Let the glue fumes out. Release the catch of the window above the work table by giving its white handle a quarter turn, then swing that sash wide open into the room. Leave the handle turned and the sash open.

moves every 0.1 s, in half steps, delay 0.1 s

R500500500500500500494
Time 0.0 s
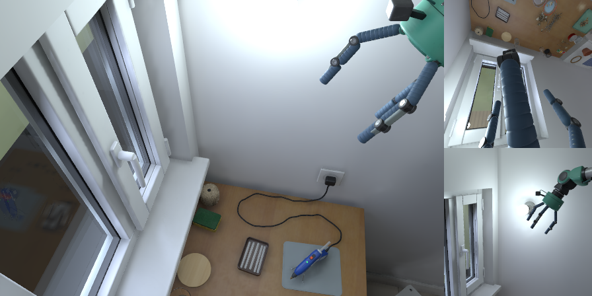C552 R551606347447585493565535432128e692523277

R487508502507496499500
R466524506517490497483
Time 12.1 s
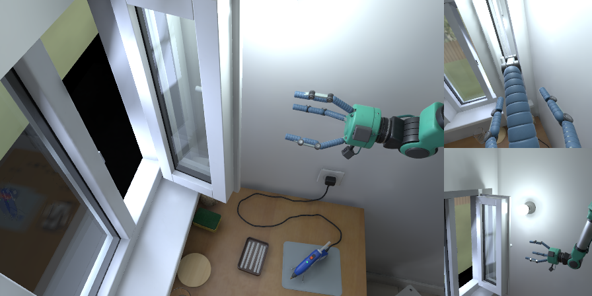C552 R541660399405499531527450582110e646546331

hold
hold
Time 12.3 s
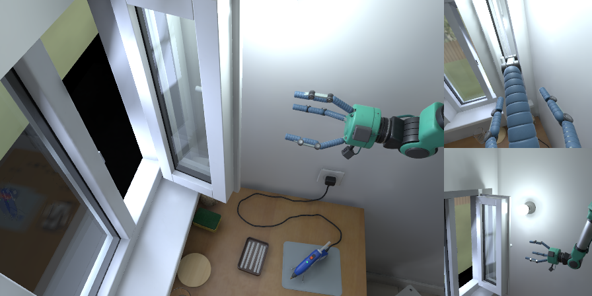C552 R541660399405499531527450582110e646546331

done
